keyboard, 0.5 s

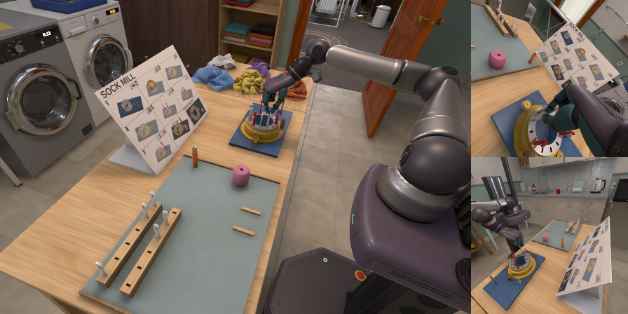R 158 479 782, -5 100 -1, -99 -5 -12, 0, tips 15 40 124, 16 54 125, 7 45 63, -10 42 56, -22 42 51. Base. Camera 624, 5 67 74, 100 -7 0

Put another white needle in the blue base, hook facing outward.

> f12
